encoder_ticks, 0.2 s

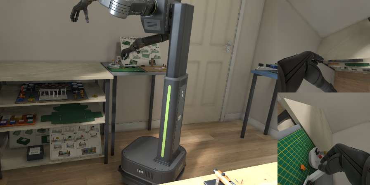R joints 19 58 -57 112 5 -37 26, 472 -222 893, 38 -21 -90, 72 68 15, 0, tips 12 31 104, 13 48 106, 5 36 62, -8 33 55, -18 33 50. L joints -61 74 80 131 80 -76 26, 380 402 1196, 0 0 -100, -100 0 0, 81, tips 13 10 103, 18 -89 104, 3 -90 105, -11 -90 102, -24 -88 86. Torso joints 847. Base. Camera -635 1472 1205, 46 -84 -29, -86 -50 6
2266,2703,1404,3327,2101,1628,2342,0,12,31,104,13,48,106,5,36,62,-8,33,55,-18,33,50,1355,2893,2963,3539,2961,1188,2348,81,13,10,103,18,-89,104,3,-90,105,-11,-90,102,-24,-88,86,847,0,0,2048

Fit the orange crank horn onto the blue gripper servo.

2299,2708,1324,3224,2097,1857,2223,0,13,31,104,13,48,106,5,36,63,-8,33,55,-17,33,49,1355,2893,2963,3539,2961,1188,2348,81,13,10,103,18,-89,104,3,-90,105,-11,-90,102,-24,-88,86,847,0,0,2048
